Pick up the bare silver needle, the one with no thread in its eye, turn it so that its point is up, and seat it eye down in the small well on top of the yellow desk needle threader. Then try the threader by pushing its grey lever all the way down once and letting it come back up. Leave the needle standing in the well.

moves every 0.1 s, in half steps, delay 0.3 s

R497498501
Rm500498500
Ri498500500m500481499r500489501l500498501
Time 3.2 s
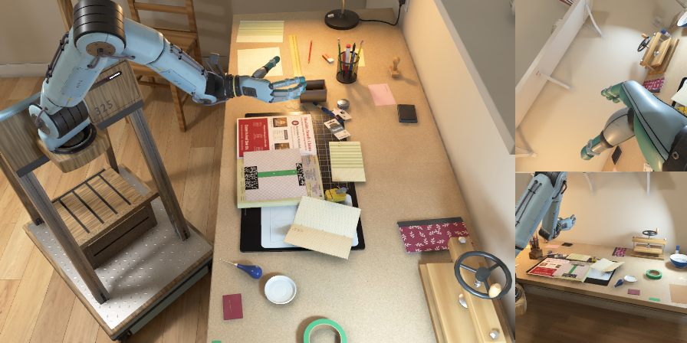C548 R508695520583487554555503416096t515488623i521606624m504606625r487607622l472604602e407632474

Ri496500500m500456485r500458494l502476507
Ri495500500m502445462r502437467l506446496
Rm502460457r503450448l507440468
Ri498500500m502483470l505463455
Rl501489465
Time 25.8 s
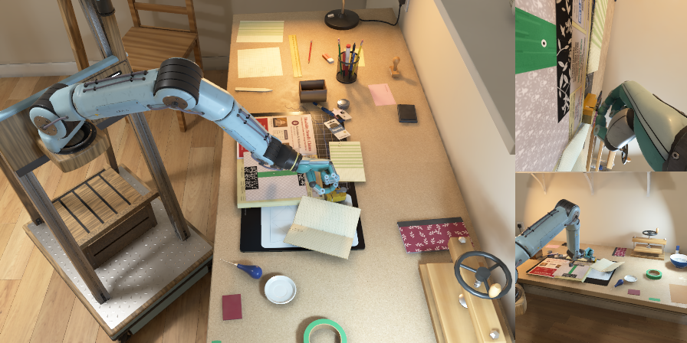C548 R540779481548554431585491552000t517539606i519551608m507544567r490541560l479540554e441673479

hold
hold
hold
R498498499497500501500
hold
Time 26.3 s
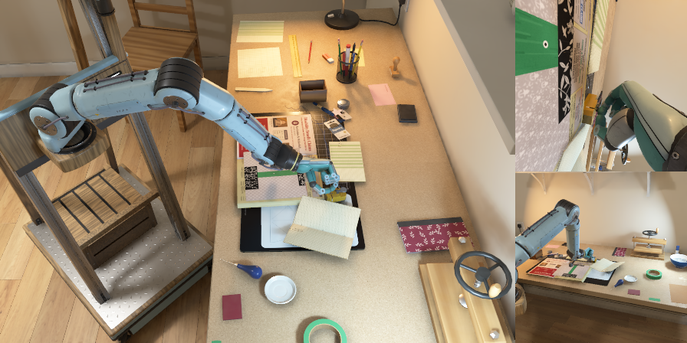C548 R540780482548554431585492552000t517539606i519551608m507544567r490541560l479540554e441674480

hold
hold
hold
R499498502501500498500
hold
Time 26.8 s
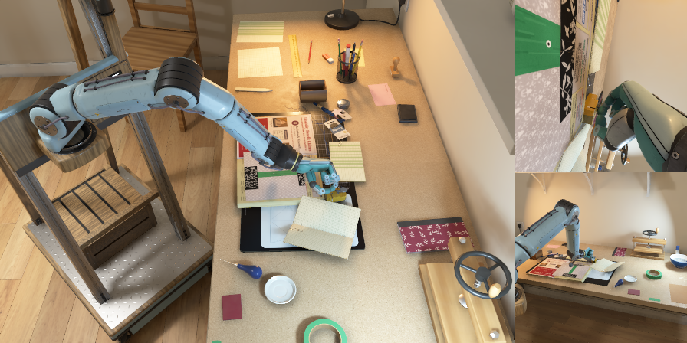C548 R540780481548553430585493552000t517539606i519551608m507544567r490541560l479540554e442674480

R497498501
R498496499501500498500
hold
hold
R497498501
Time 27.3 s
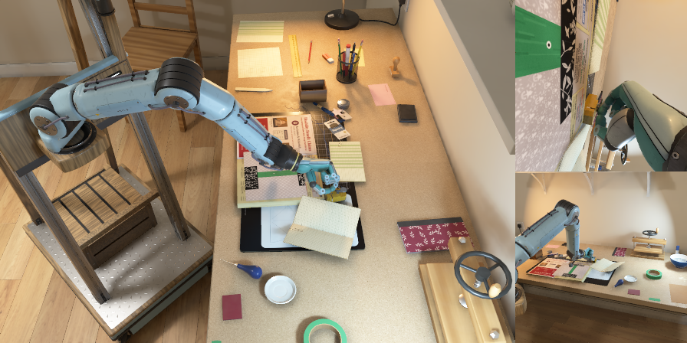C548 R540780481548553430585492552000t517539606i519551608m507544567r490541560l479540554e442674480

hold
hold
R497498501501500503500
R497496501503500503500
R500496500503500503500
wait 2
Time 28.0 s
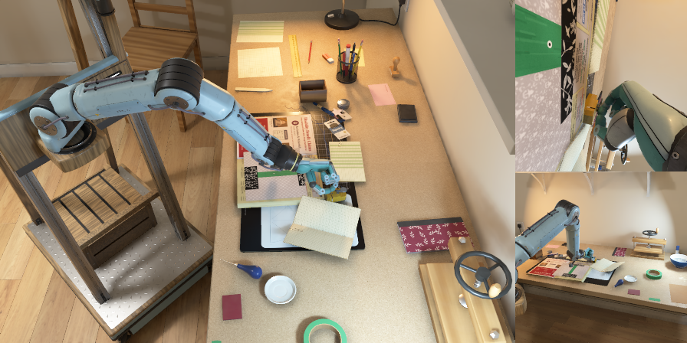C548 R540780481548554431585492552000t517539606i519551608m507544567r490541560l479540554e441674480

hold
R497498501
hold
hold
hold
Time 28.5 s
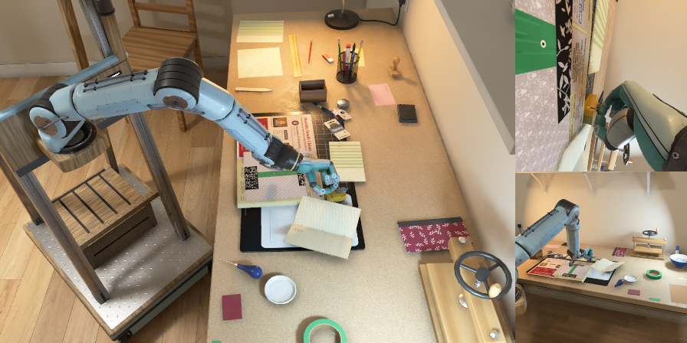C548 R540780481547555431585492552000t517539606i519551608m507544567r490541560l479540554e441673479

hold
hold
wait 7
R497500501498500499500
hold
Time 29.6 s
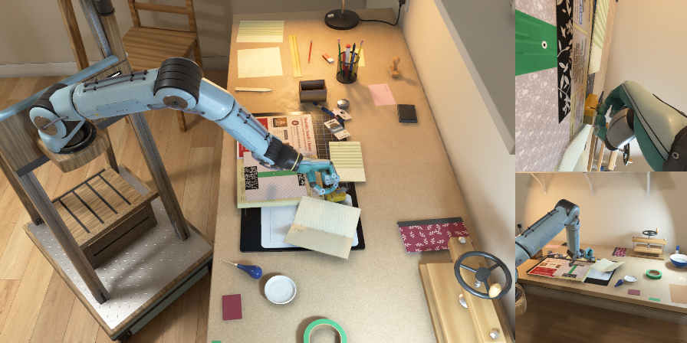C548 R540780481547555431585492552000t517539606i519551608m507544567r490541560l479540554e441673479

hold
R500496500498500499500
hold
hold
hold
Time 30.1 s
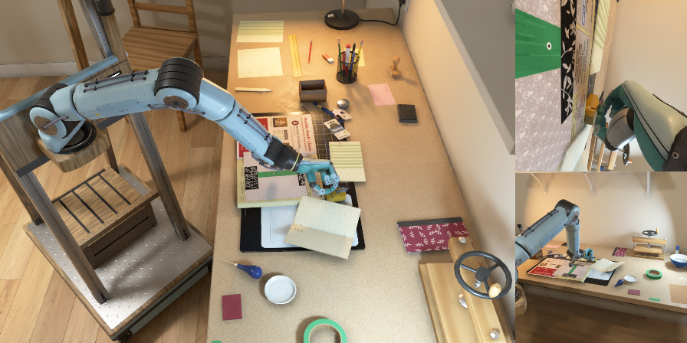C548 R540780482548554431585492552000t517539606i519551608m507544567r490541560l479540554e442674480

R498498499499500502500
R497498501497500503500
R497496501
hold
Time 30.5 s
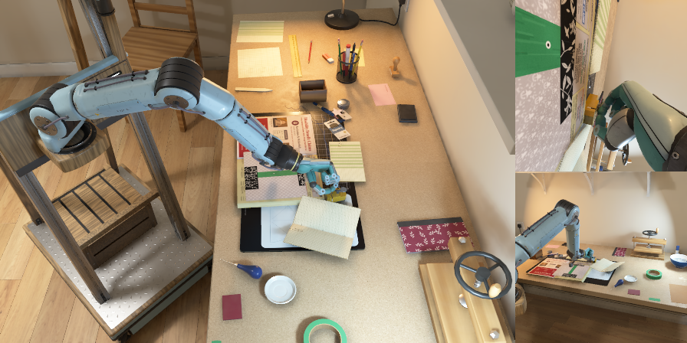C548 R540780482548554431585493552000t517539606i519551608m507544567r490541560l479540554e442674480

hold
hold
R498498499
hold
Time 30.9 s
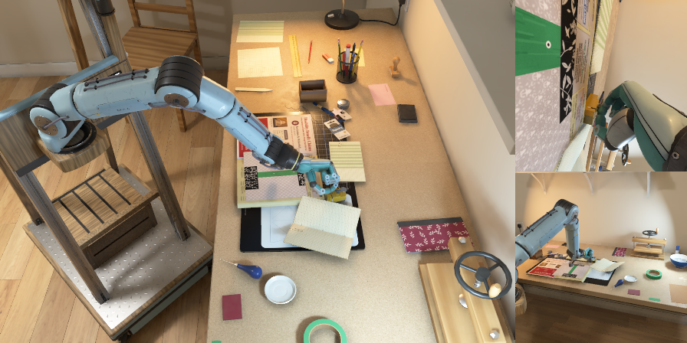C548 R540780482547554430585495552000t517539606i519551608m507544567r490541560l479540554e442673481

hold
hold
hold
R497498501502500501500
R497498501503500499500
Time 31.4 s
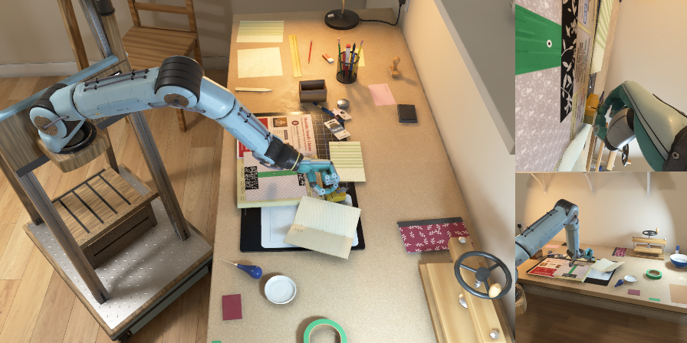C548 R540780481547554430585495553000t517539606i519551608m507544567r490541560l479540554e442673481

hold
hold
hold
hold
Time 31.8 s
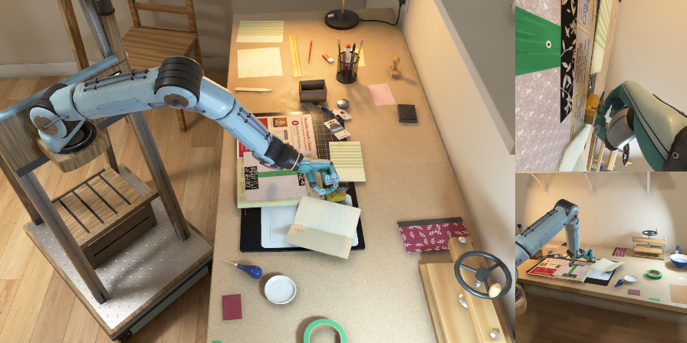C548 R540780482547554430585494552000t517539606i519551608m507544567r490541560l479540554e442673480

R500498500
hold
hold
R497498501
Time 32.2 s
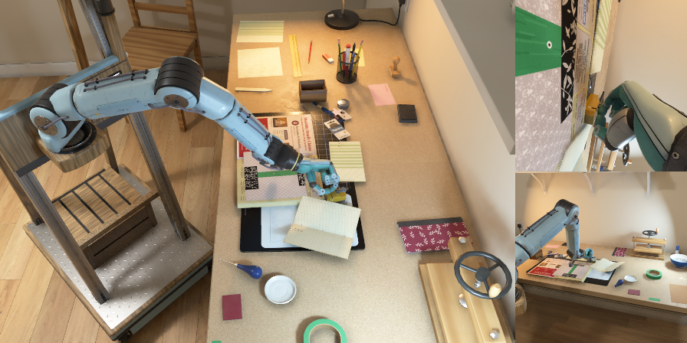C548 R540780481547554431585494552000t517539606i519551608m507544567r490541560l479540554e442673480

hold
hold
hold
hold
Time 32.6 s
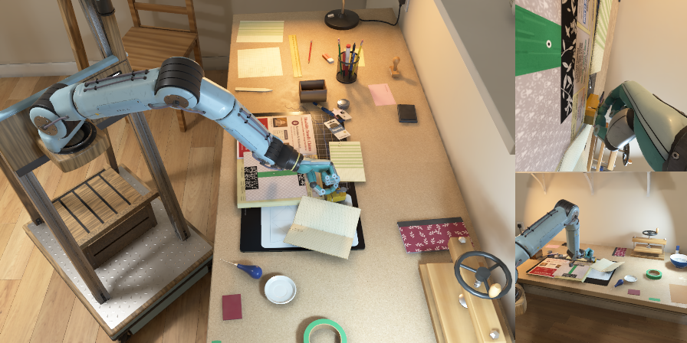C548 R540781481547554430585494552000t517539606i519551608m507544567r490541560l479540554e442674480

hold
R498498499
hold
hold
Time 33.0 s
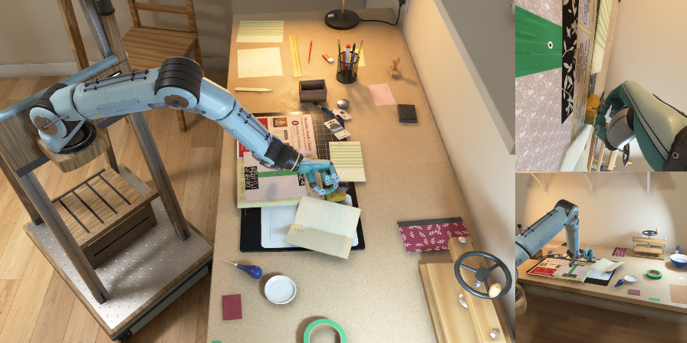C548 R540781482547554431585494552000t517539606i519551608m507544567r490541560l479540554e442674480

hold
R499498502i500498499
hold
hold
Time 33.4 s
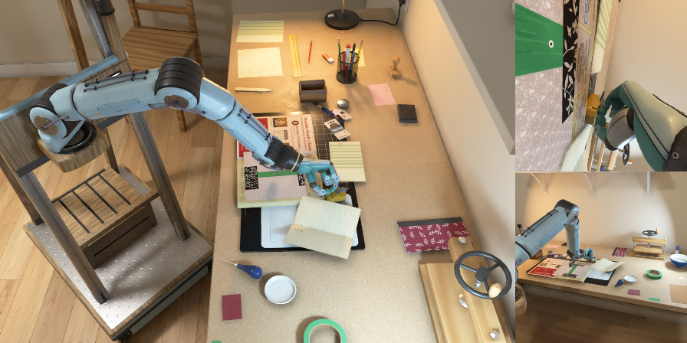C548 R540781481547554430585494552000t517539606i519551608m507544567r490541560l479540554e442674480

hold
R498498499t500502499i500500499m500500502r500500501l500500502
Rt500501500i500502500r500500502
Rt500498500i499504500m499501503r500500503
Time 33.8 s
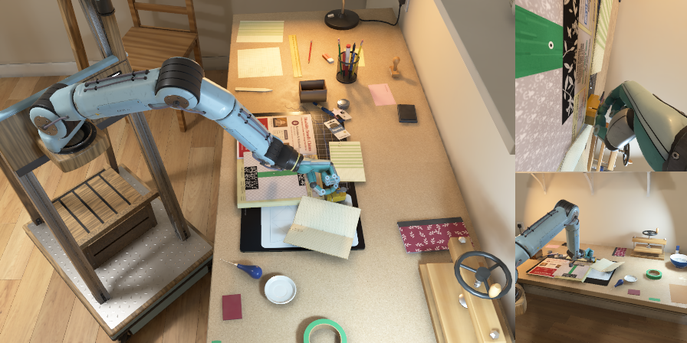C548 R540781482547554430585494552000t517539606i519551608m507544567r490541560l479540554e442674480

Rt500494500i499506500m500500502l500500502
Rt500491501i499508500m500500502r500500502
Rt500494501m500500502r500500502l500500502
Rt500498500m500500502
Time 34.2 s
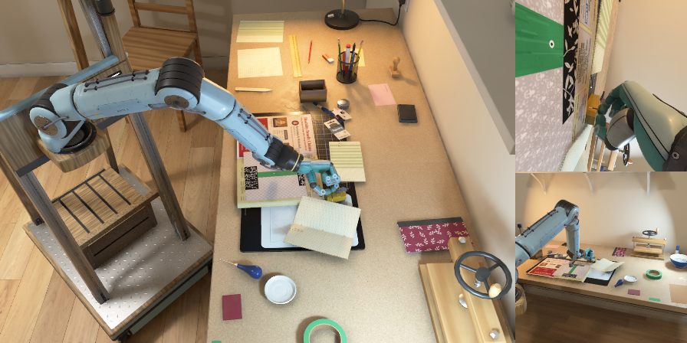C548 R540781481547554430585494552000t517537606i519555608m506544570r490541563l479540557e442674480

Rt500501500m500500502r500499502
Rl500499501
Rm500500501
R497496501m500499501
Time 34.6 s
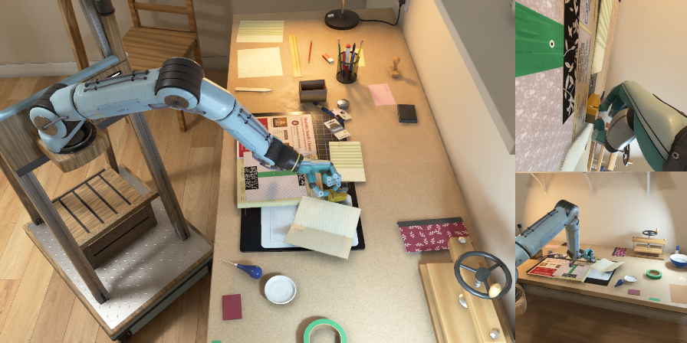C548 R540781481547554430585494552006t517532606i518561608m507544573r491541565l478540559e442674480

R497492503
R494488504
R493480508
R493474508
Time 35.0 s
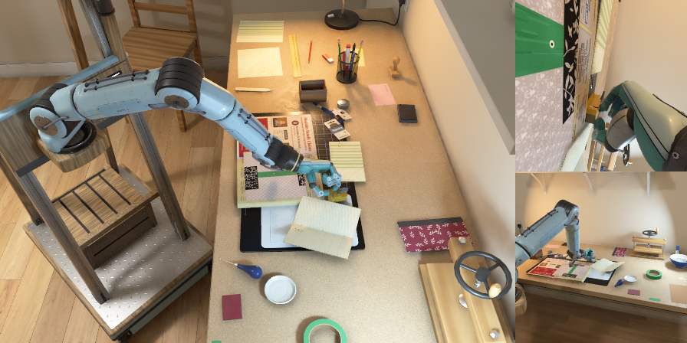C548 R540781481547554431585494552005t517532607i518561608m507543574r491540566l478539560e442674480

R496466511502496501500
R499462510505490504500
R507466511510480509500
R515474507513470513500
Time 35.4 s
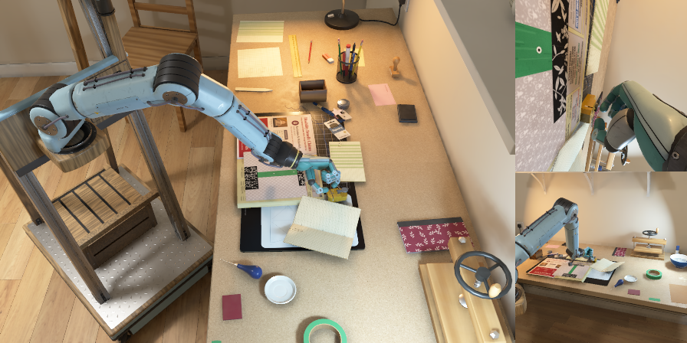C548 R539778483547554431585493553005t517532607i518561608m507543574r491540566l478539560e441672481

R519484506514464515500
R520490502513462517500e475510422
R520494502515462518500
R523496501515462518500
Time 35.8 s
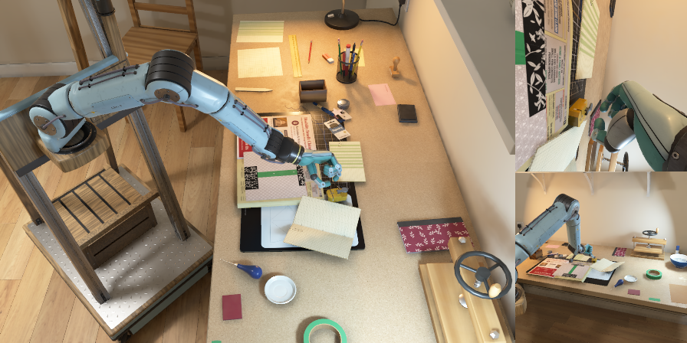C548 R541773485552561440578495562005t517532607i518561608m507543574r491540566l478539560e438667478

R523498501516462516500
R525500502516462516500
R523502499516462516500
R523504499514462515500
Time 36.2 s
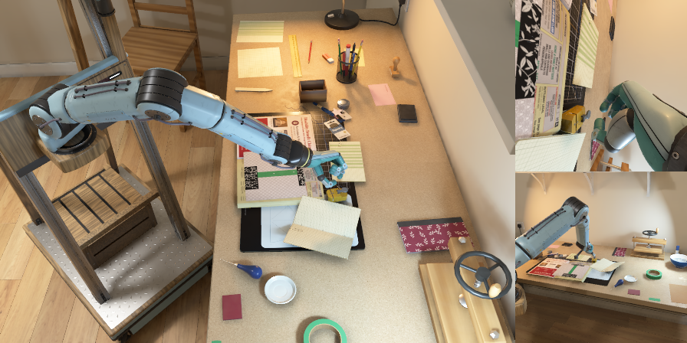C548 R546773486557572460561496579005t517532607i518561608m507543574r491540566l478539560e434672461

R520512498512468514500
R515520499509474511500
R509522499506484506500
R504520499
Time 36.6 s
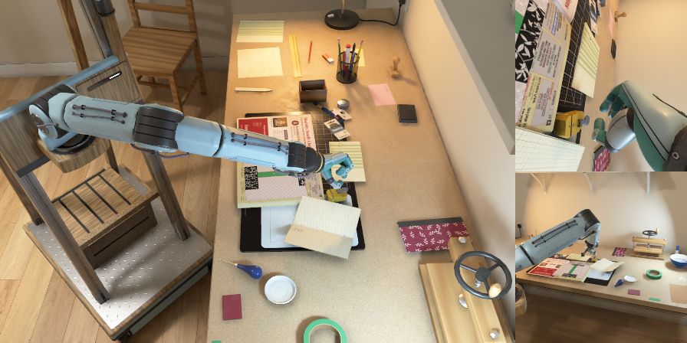C548 R550775487556580478543495590005t517532607i518561608m507543574r491540566l478539560e432687449

R500512500
hold
hold
hold
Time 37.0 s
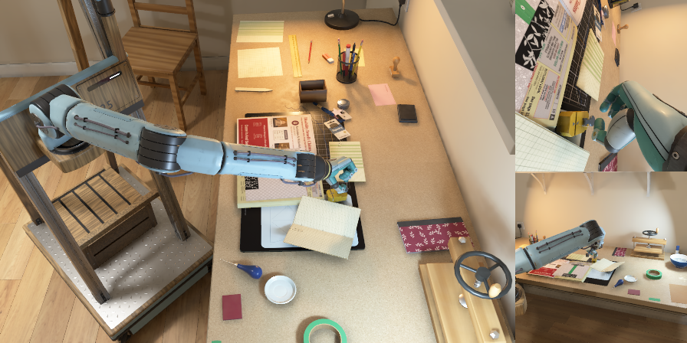C548 R551779487555582484537493593005t517532607i518561608m507543574r491540566l478539560e432695446

R502504501500504500500
R506510502500506500500
R506512502
R504512501
R500510500
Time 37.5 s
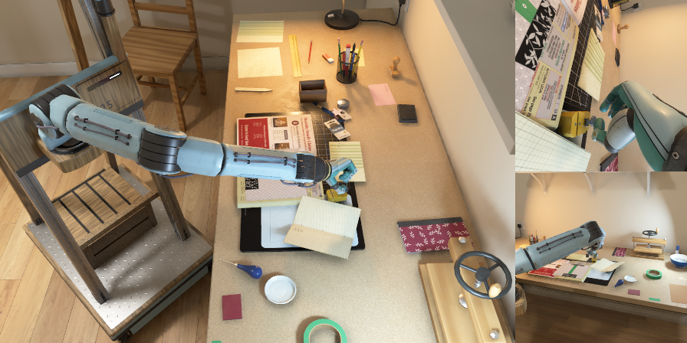C548 R552779487555582484538493592005t517532607i518561608m507543574r491540566l478539560e433695447

R499510502
hold
Rt502499501
R497504501
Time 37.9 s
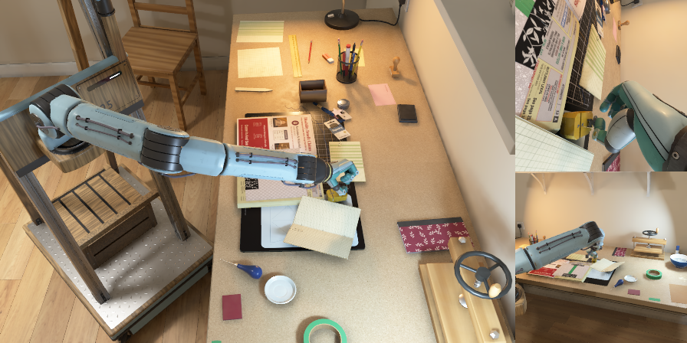C548 R552781487555582483539493592004t516533606i518561608m507543574r491540566l478539560e434696448

hold
hold
R497500501t503498502
R497496501
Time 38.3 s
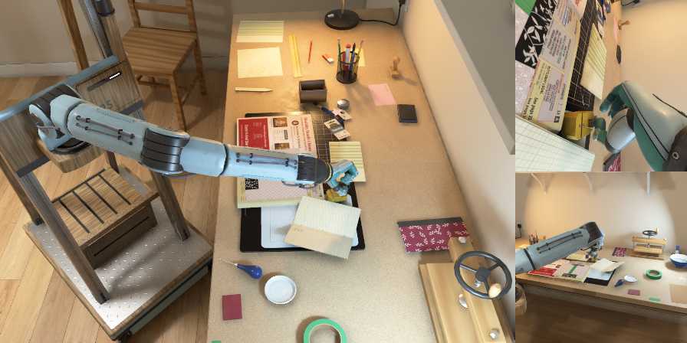C548 R553782487555582483539493592004t516534605i518561608m507543574r491540566l478539560e434697448

R497490501
R497482501t503498502
R497468501t503498502
R495452503t502496502i500502500
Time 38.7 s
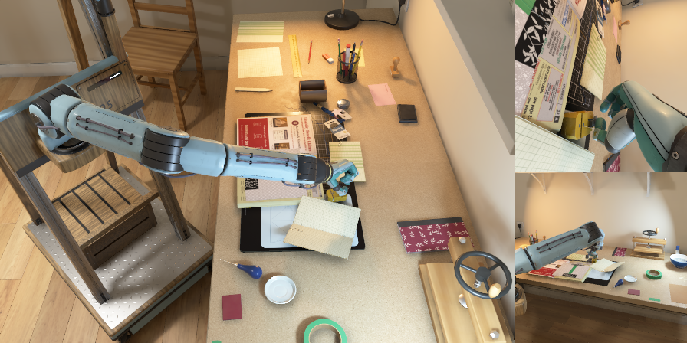C548 R553781487555582483539493592004t517533606i518561608m507543574r491540566l478539560e434696448

R491426503t499495501i499505500
R477408505t498493499i499508500
R451402507t497491499i499510500
R425410511t497490499i499511500
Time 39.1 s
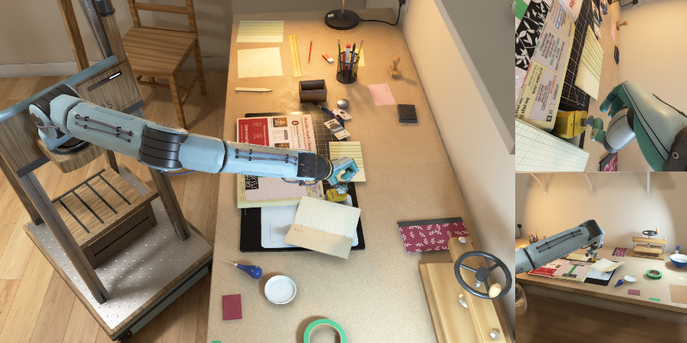C548 R552776487555582483539493592008t520530608i518562608m507543574r491540566l478539560e432691448

R413426514t497492500
R420444514t499495500
R444466509
hold
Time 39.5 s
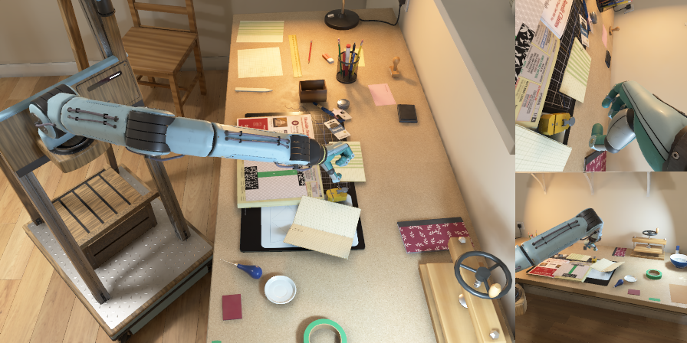C548 R544760488555582483539493592025t516519607i517575608m507543574r491540566l478539560e424674445

hold
hold
hold
hold
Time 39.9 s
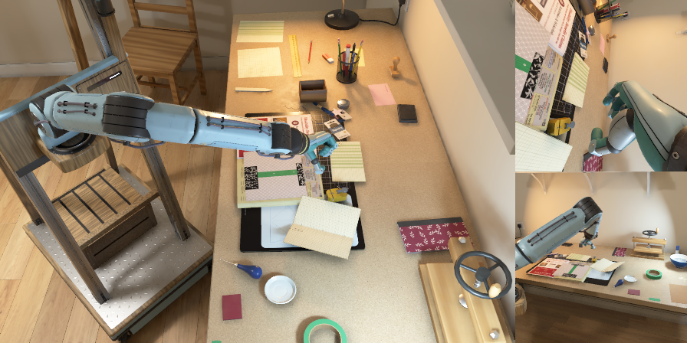C548 R535755490555582483539493592029t516516607i516577608m507543574r491540566l478539560e419668444

hold
hold
hold
hold
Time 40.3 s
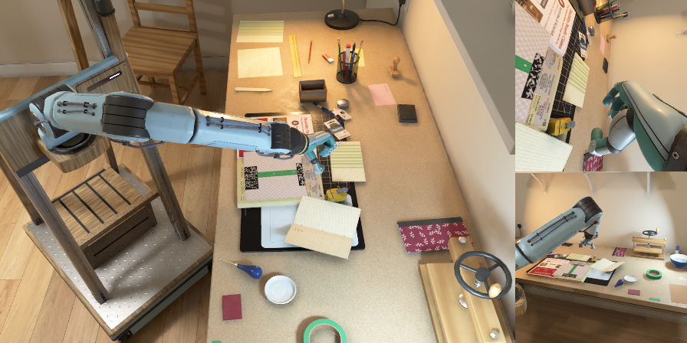C548 R535755490555582483539493592029t516516607i516577608m507543574r491540566l478539560e419668444

hold
hold
hold
hold
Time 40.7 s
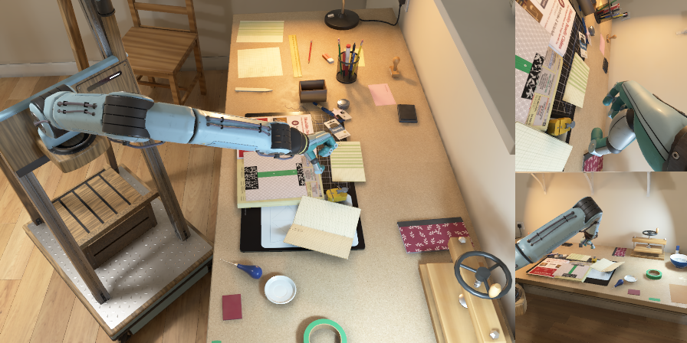C548 R535755490555582483539493592029t516516607i516577608m507543574r491540566l478539560e420668444

done
